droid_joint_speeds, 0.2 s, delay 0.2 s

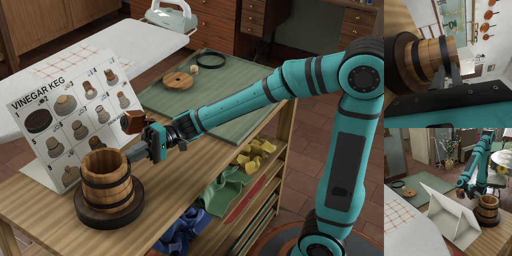R joints -15 -4 132 106 71 -41, 549 336 130, 17 98 1, 0 -1 100, 16. Camera -172 965 938, 49 -63 -60, -79 -62 0

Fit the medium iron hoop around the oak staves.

[0.00, 0.03, 0.02, 0.01, 0.02, -0.05, 1.00]
